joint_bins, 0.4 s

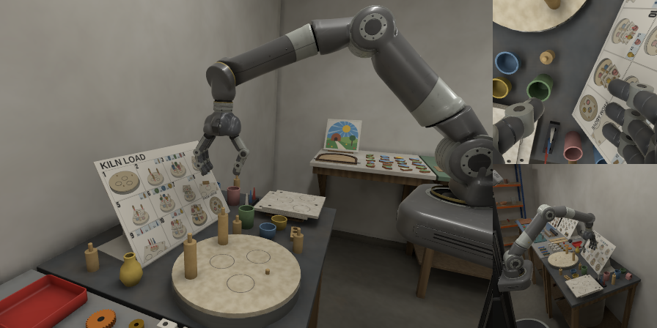R joints -22 36 6 75 -27 80 -27, 643 282 216, 3 1 -100, 85 53 3, 73, tips 0 -49 176, 30 47 178, 0 47 178, -30 47 178. Torso joints 767. Base. Camera 16 852 441, 65 -72 -24, -74 -68 2

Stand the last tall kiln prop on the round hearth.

151 146 114 101 132 141 131 124 128 128 128 128 128 128 128 128 128 128 128 128 128 128 128 128
